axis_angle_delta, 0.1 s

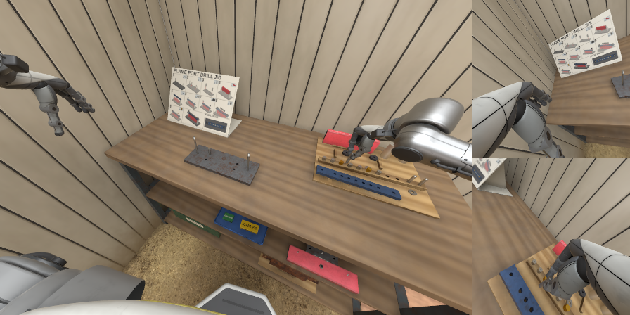R 644 -291 128, 0 0 -100, 98 20 0, 0, tips 17 40 134, 17 60 136, 7 49 68, -11 46 60. L 415 561 284, 0 0 -100, -94 -35 0, 104, tips 9 10 133, 25 -112 135, 6 -113 135, -11 -113 131. Base. Camera 134 20 517, 70 17 -69, 24 -97 0

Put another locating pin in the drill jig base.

right position: -0.5 5.7 -0.1; rotation: -0.02 0.02 1.00 2.5; thumb: 0.0 1.4 -0.5; index: 0.2 -1.3 -0.5; middle: 0.0 0.0 0.0; ring: 0.0 -0.1 0.0
left position: 0.0 0.0 0.0
base: 0.0 0.0 0.0
